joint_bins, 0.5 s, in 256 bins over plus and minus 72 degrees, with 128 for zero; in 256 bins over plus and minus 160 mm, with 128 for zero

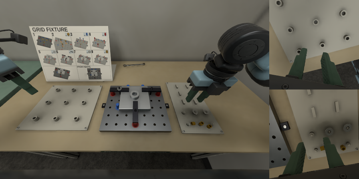R joints 127 55 -81 123 101 -100 69, 424 -239 98, 0 0 -100, -1 -100 0, 36. L joints 138 71 -83 115 105 -108 16, 425 365 159, 0 -1 -100, -51 -86 1, 29. Torso joints 345. Base. Head 0 48. Camera 213 0 388, 67 0 -74, 0 -100 0

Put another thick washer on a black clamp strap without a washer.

119 141 123 134 117 136 120 83 127 128 128 128 128 129 128 67 130 128 128 128 128 128
